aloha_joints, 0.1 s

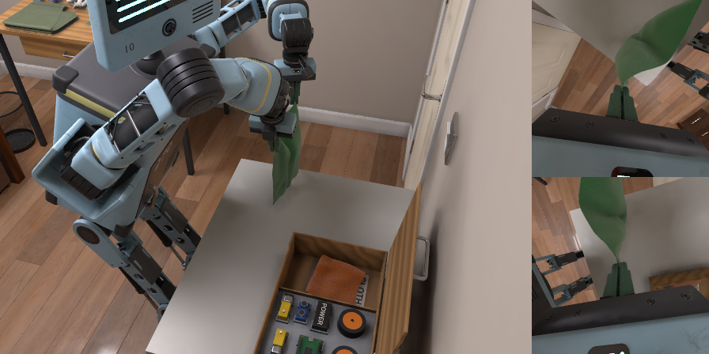R joints 159 -4 -123 105 140 -42 -14, 362 91 253, -1 21 -98, 100 1 0, 2. L joints 135 68 -97 130 106 -94 -4, 364 285 276, 0 -3 -100, -91 -41 2, 2. Torso joints 439. Base. Camera 642 -878 1096, -22 69 -69, 96 29 -2
[2.356, 1.186, -1.688, 2.269, 1.853, -1.633, -0.064, 0.02, 2.778, -0.070, -2.142, 1.841, 2.450, -0.730, -0.243, 0.02, 0.439, 0.000, 0.000, 0.000]

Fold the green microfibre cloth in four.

[2.353, 1.196, -1.682, 2.287, 1.844, -1.642, -0.177, 0.00, 2.777, -0.080, -2.112, 1.815, 2.431, -0.814, -0.214, 0.00, 0.437, 0.000, 0.000, 0.000]
